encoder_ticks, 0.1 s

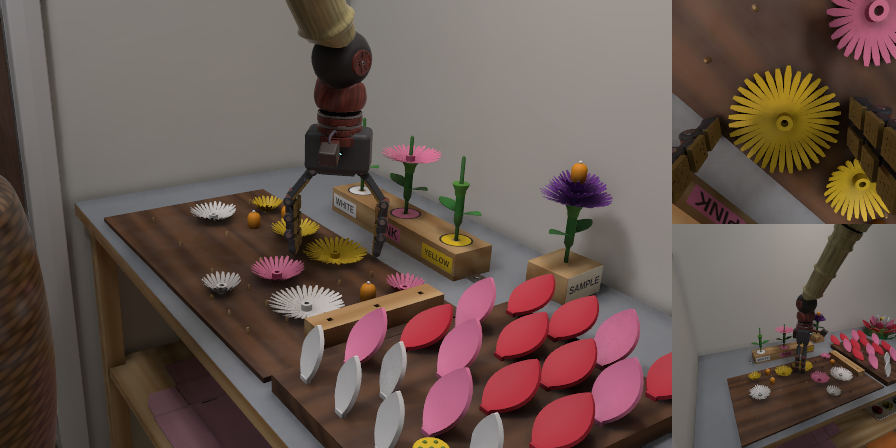R joints 10 40 33 74 0 32 -39, 653 -105 28, 0 0 -100, -49 87 0, 109. Torso joints 267. Camera -208 -734 489, 75 55 -37, 60 -80 3
2159,2499,2428,2894,2052,2416,1601,109,267

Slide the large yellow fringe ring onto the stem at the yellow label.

2159,2499,2428,2894,2052,2416,1601,88,267
